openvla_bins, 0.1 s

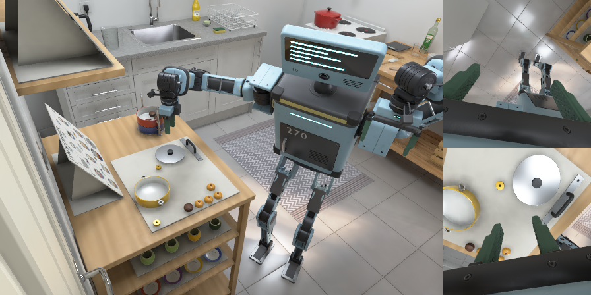R -216 -83 1315, -7 79 61, 22 -59 78, 46. L 481 -11 930, -6 79 62, -85 -37 39, 110. Base. Camera 970, 6 -79 -62

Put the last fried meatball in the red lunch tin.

134 142 118 128 127 130 106 128 128 128 128 128 128 255 128 128 128
